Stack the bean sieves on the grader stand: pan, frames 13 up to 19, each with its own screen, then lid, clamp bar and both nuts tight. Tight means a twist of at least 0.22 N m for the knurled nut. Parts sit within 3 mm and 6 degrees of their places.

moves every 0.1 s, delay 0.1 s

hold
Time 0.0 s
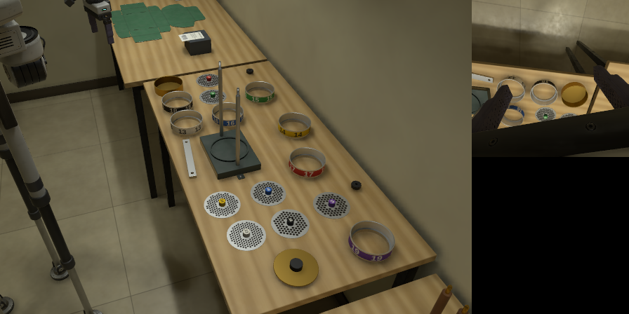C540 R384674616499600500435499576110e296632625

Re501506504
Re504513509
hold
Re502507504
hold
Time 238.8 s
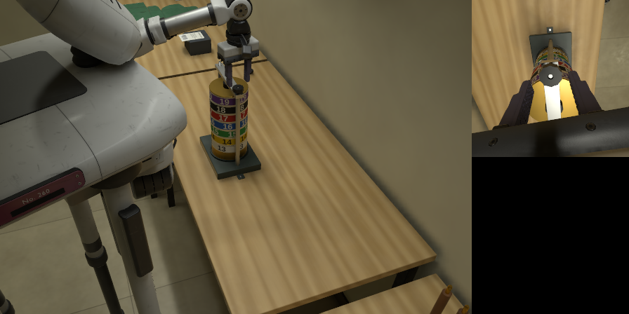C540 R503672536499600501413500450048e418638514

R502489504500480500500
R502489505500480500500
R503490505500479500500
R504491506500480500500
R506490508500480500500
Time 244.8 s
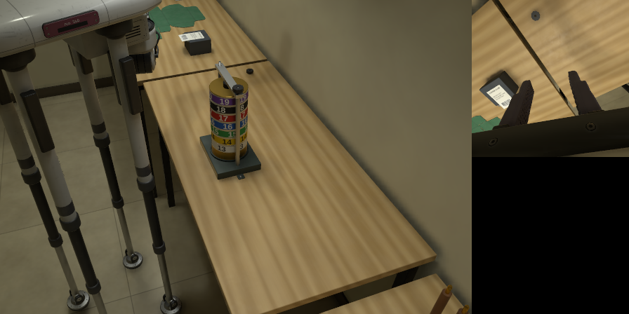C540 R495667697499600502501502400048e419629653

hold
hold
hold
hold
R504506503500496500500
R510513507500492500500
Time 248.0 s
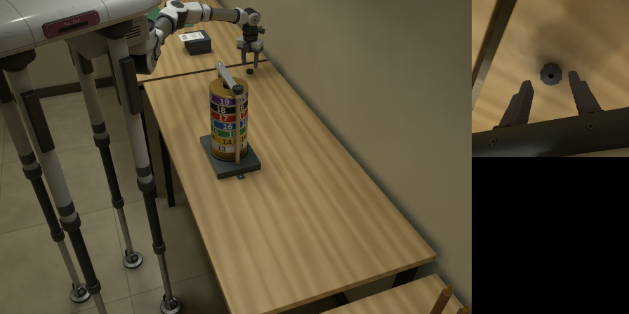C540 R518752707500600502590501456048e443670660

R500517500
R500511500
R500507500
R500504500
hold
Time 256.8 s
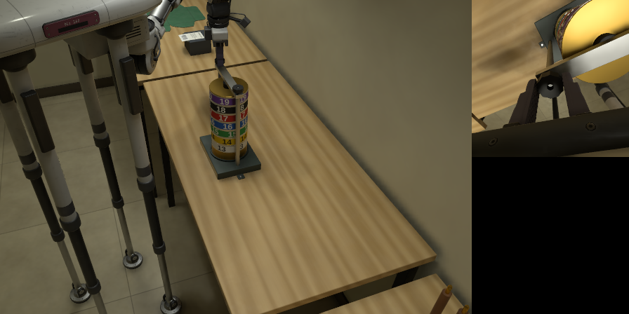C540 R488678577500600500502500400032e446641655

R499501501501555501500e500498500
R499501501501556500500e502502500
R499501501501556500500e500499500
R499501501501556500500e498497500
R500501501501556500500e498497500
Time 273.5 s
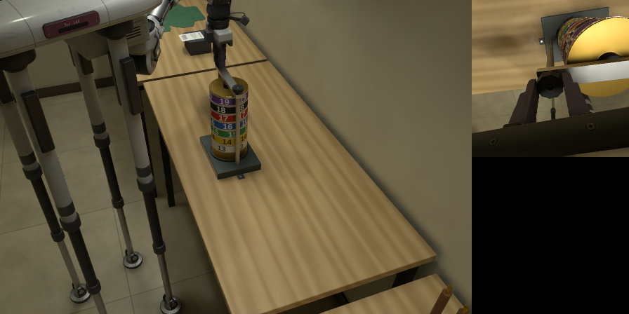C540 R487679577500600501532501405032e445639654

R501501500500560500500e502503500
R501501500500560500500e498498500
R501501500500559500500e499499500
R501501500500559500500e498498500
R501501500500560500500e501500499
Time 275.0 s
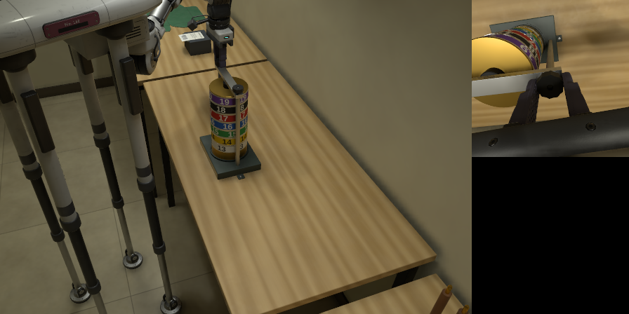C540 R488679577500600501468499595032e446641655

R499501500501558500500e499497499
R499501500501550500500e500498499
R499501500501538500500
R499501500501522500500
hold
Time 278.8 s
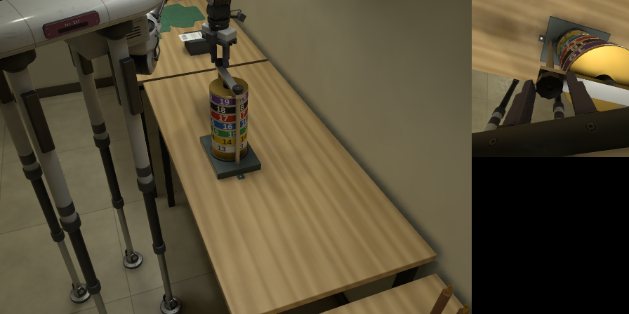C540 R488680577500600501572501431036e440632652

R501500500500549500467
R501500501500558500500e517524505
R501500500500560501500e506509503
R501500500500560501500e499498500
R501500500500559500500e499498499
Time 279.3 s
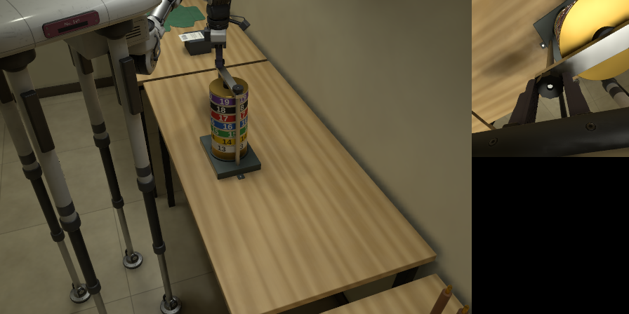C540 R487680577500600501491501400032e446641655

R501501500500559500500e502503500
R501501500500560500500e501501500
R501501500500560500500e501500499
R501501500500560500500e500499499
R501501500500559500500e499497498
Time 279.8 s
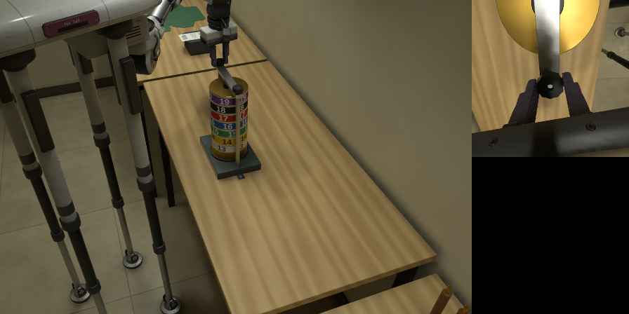C540 R488680577500600501409500458032e446641655

R501501499500559500500e500497498
R501501499501560500500e503502500
R500501499501560500500e502501500
R500501499500560500500e500500500
R500501499500560501500e500498500
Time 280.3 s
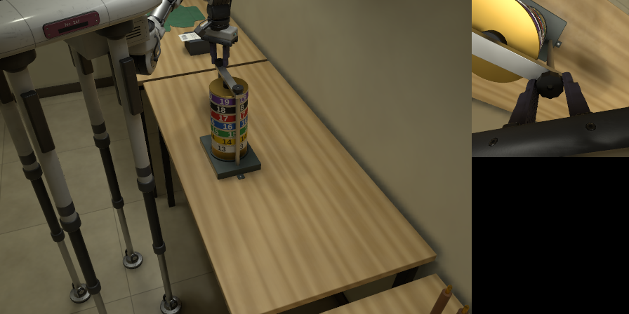C540 R488680577500600501418500557032e446642655

R500501499500560501500e499496499
R500501499500559501500e500498499
R500501500501559501500e503503501
R500501500501558500500e505504500
R500501500501550500500e502500500
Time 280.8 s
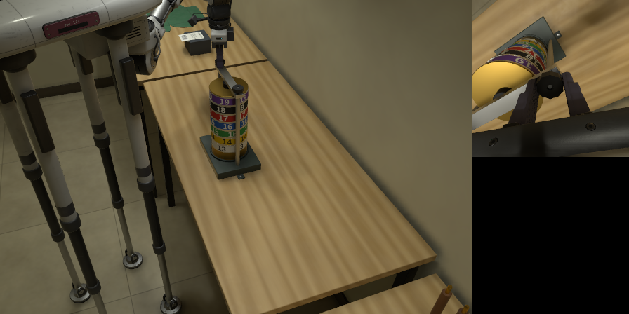C540 R488680577500600500509500600032e446641655

R500501500501538500500e500497499
R500501500501522500500
hold
hold
hold
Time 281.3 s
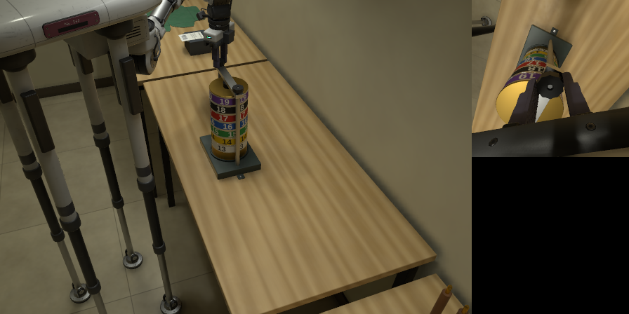C540 R488680577500600500553500585032e447642655

R500500501501492500510
R500500500501482500500
R500500500501464500500e482473494
R500500500501450500500
R500500500501442500500e484476493
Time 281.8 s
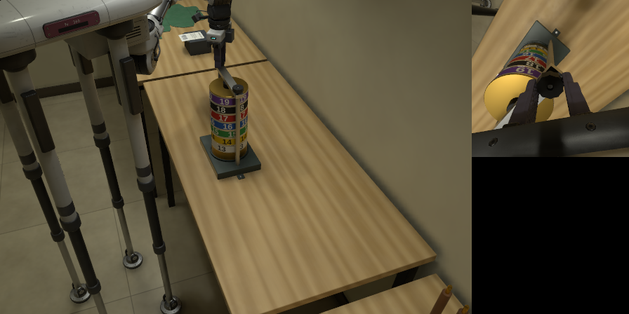C540 R488680577500600500520500598032e444637654

R500500500501441500500e496492498
R500500500500441500500e502501500
R500500500500441500500e501500500
R499500500501441500500e502501500
R499500500501441500500e500498499
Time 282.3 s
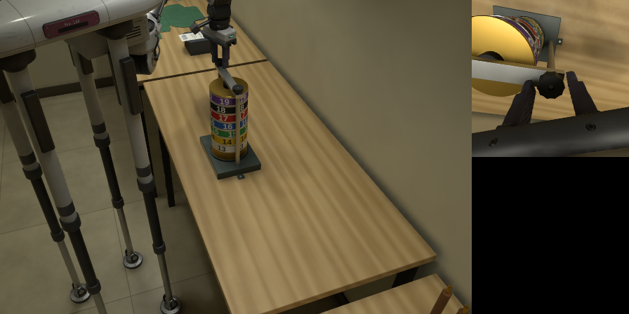C540 R488680577500600501426499567042e439632653

R500500500500441500500e500500500
R500500500500441500500e499498500
R500500500500441500500e500500501
R500500500500441499500e501502501
R500500500500441499500e500502501
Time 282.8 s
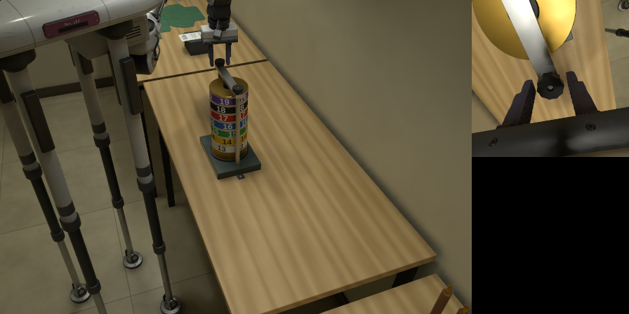C540 R488680577499600501405500469042e440631652

R500500500500441500500e501502501
R500500500500441500500e499498499
R500500499500441500500e500500501
R500500499500441499500e499499500
R500500500500441499500e500500500
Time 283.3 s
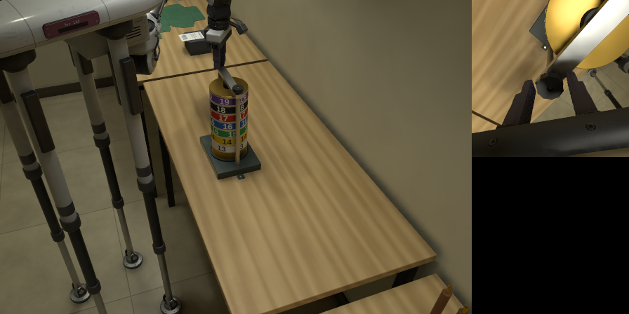C540 R488680577499600501479501402042e440632652

R500500500500441500500e501502501
R500500500500443500500e501501500
R500500500500451500500e499498499
R500500500500463500460e499498500
R500500500500486500460
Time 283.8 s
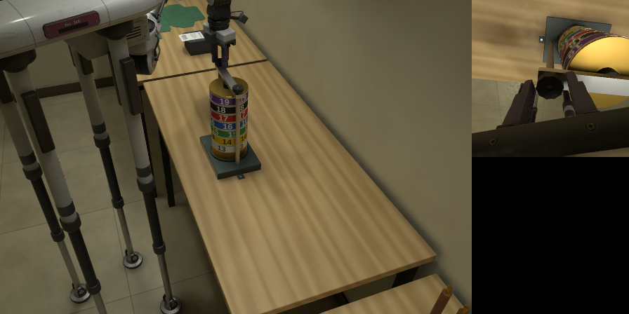C540 R488680577500600501568501427042e440631652

R500501500500509500460e509513504
R500501500500533500460
R500501500500550500500
R500501500500558500500e512518504
R500501500500560500500e503505501
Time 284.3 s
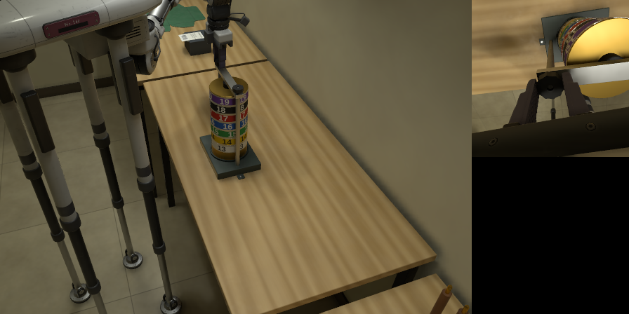C540 R488680577500600501532501405032e445640654

R500501500500560500500e499500500
R500501500500559500500e501503500
R500501500500559501500e499499500
R500501500500559501500e500500500
R501501500500559501500e502503501
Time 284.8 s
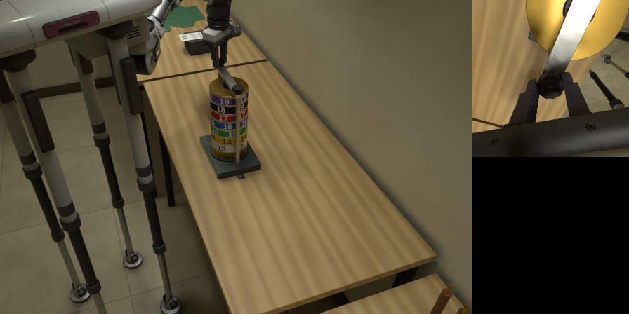C540 R488680577500600501434501425032e446641655

R501501500500559501500e502502500
R500501500500559500500e499498499
R500501500500557500500e500499499
R500501500500548501500e501500500
R500501500500537500500e499497498
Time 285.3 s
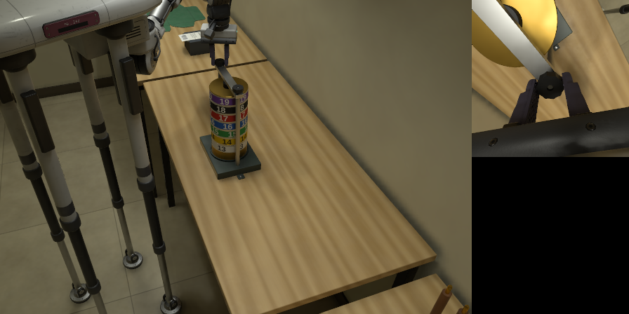C540 R488680577500600501401500517032e446641655

R500501500501531500500e499496499
R500501500501529500500e503502500
R500501500500529500500e500501500
R500501500500529501500e501501500
R500501500500529501500e503503500
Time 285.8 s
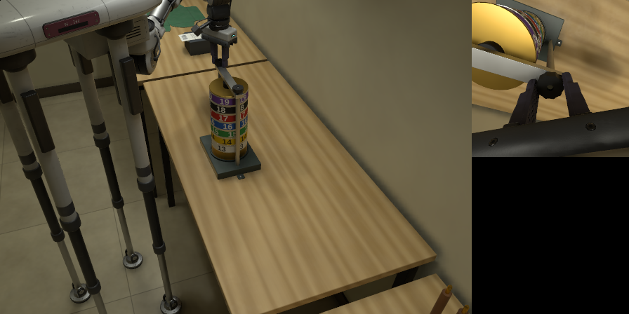C540 R488680577500600501425500566032e446641655

R500501500500530500500e501500499
R500500500501530500500e500498499
R500500500501527501500e497494500
R500500500501517501500e497494500
R500500500501507500500
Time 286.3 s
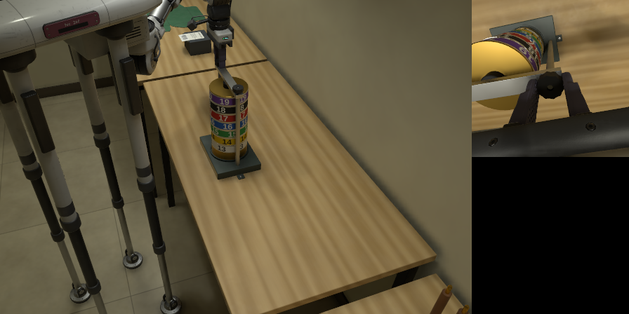C540 R488680577500600501466500594032e446641655

hold
hold
R500500500501508500500
R500500500501516500500e506506501
R500500500501523500500e501498499
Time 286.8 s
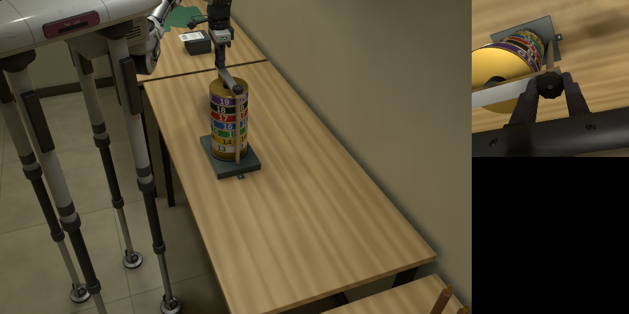C540 R488680577500600501476499597032e446641655

R500500500501527500500e501498499
R500500500501529500500e503502500
R500500500501529500500e501499499
R500500500501529500500e503502500
R500500500501527500500e503502500
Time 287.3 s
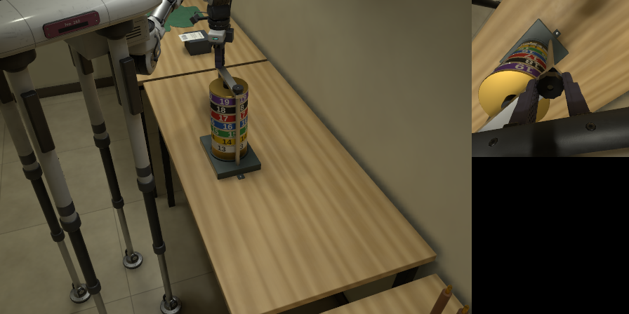C540 R488680577500600500523500597032e447642655

R500500500501518500500e502499499
hold
hold
R500500500501500500500
R500500500501499500510
R500500500501492500500
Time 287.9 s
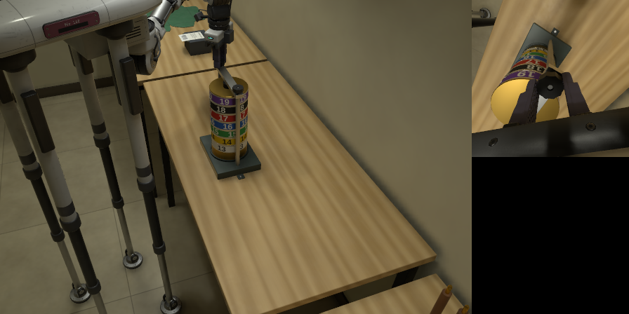C540 R488680577500600500543500590032e447643655

R500500500501482500500
R500500500501466500500
R500500500500451500500e477467492
R500500501500443500500e482474493
R500500500500443500500e494492498
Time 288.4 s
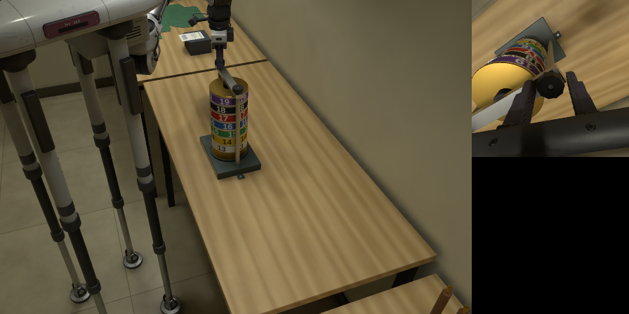C540 R488680577500600501489499599042e441634653

R500500500500451500500e499499500
R500500500500463500460e503505502
R500500500500486500460
R500500500500507500460
R500500501500521500500
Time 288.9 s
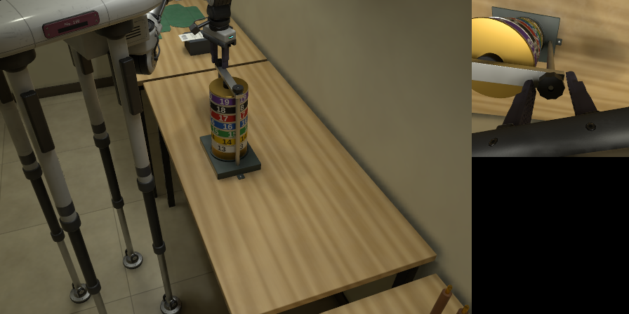C540 R488680577499600501436499577035e441633653

R501500500500527500490
R501500500500529500490
R501500500500530500490e510513502
R500500500500530500500e502504501
R500500500500529500500
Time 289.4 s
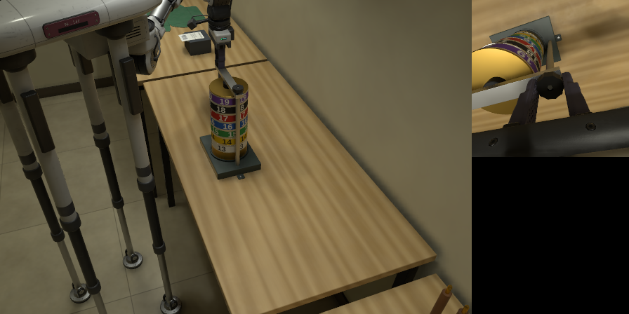C540 R488680577500600501478499597032e446641655

R500500500500492500500e501501500
hold
hold
hold
hold
R500500500500505500500
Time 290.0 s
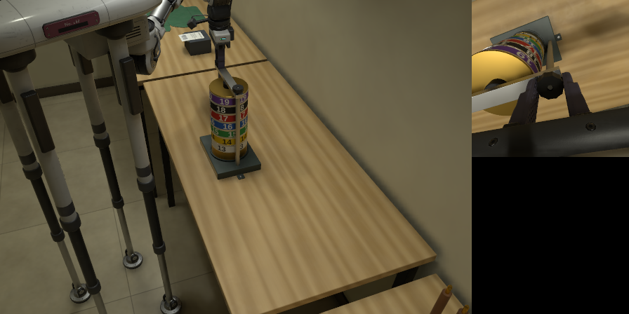C540 R488680577500600501477499597032e447642655

R500500500500511500500e498497499
R500500500500515500500e494492499
R500500500500515500500
R500500500500510500500
hold
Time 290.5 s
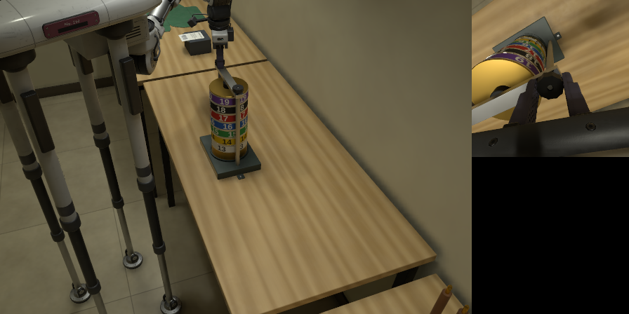C540 R488680577500600501494499600032e446640654

hold
R500500500500502500528
hold
hold
hold
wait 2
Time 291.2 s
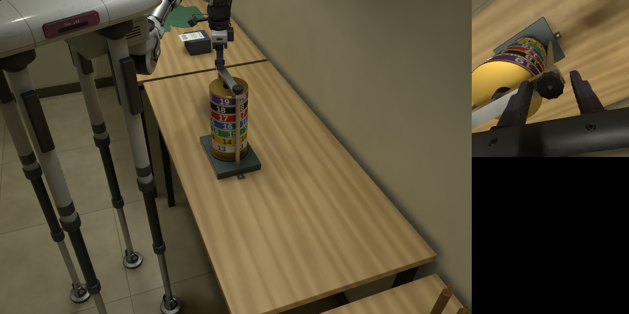C540 R488680577500600501496499600059e446641655

R500498500
R499489500
R498478499500500501500
R493467499e495483495
R485461499e490481495
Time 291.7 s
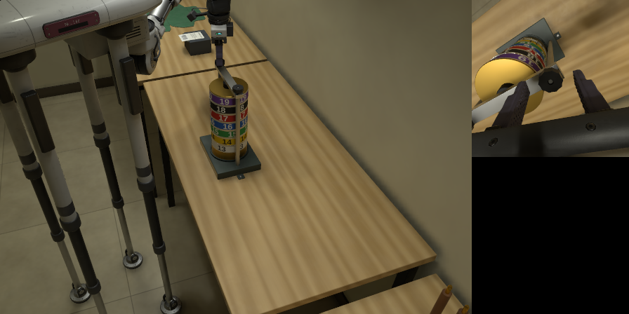C540 R487674577499600501496499600060e446639654

R474463500e484484498
R467471500e481489500
R470482500
R477491500
R488497500
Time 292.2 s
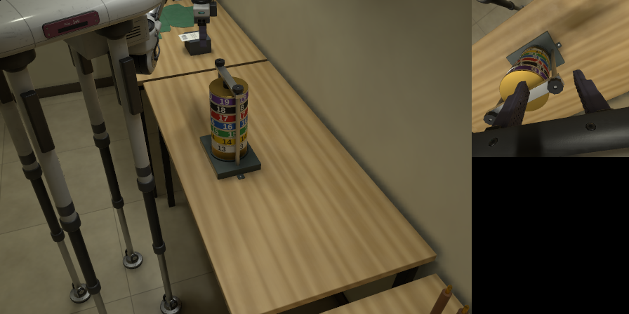C540 R474659577499600501496499600060e439632653

hold
hold
hold
hold
hold
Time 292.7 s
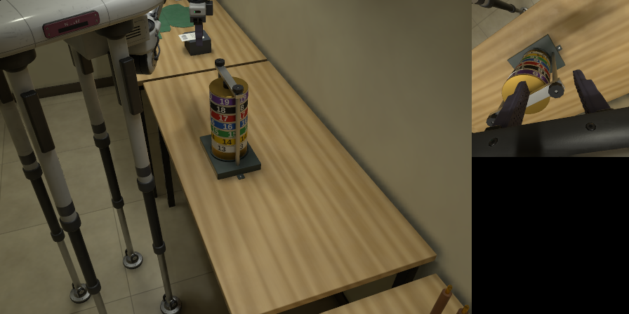C540 R472659577499600501496499600060e437632653

hold
hold
hold
hold
hold
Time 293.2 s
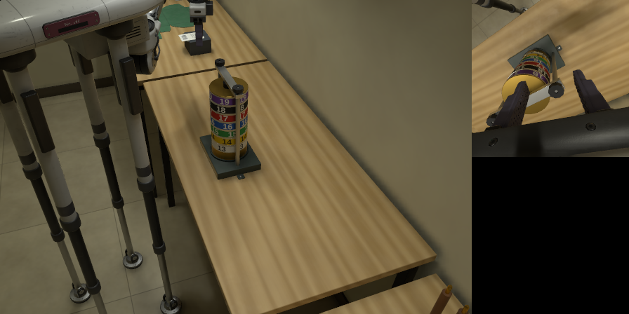C540 R473659577499600501496499600060e437632653

done
